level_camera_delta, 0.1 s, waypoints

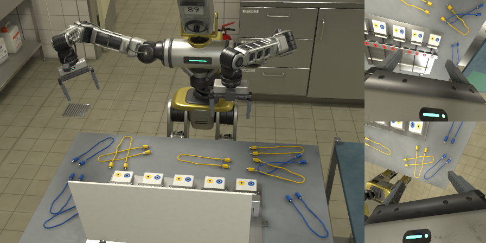R -424 927 1561, 26 96 -14, -92 20 -35, 110. L 133 883 1312, 0 100 0, 99 0 -15, 110. Base. Camera 1240, -2 57 82, 100 4 0

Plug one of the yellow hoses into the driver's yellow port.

R501521499510534489500 L500500500 B499500500
